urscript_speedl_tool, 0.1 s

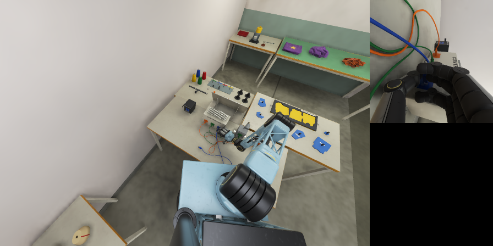R 359 1145 633, -63 23 74, -14 -97 18, 5, tips 0 -31 181, 30 -19 147, 0 -3 166, -30 -22 139. Base. Camera 1212, 0 85 53, 100 0 0

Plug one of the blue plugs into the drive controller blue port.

speedl(in_tool([-0.007, 0.001, 0.003, 0.01, -0.25, 0.19]), a=5)
rq_move(255)
set_thumb([0.000, 0.000, 0.000])
set_index([0.000, 0.000, 0.000])
set_middle([0.000, 0.000, 0.000])
set_ring([0.000, 0.000, 0.000])
set_base([0.000, 0.000, 0.00])
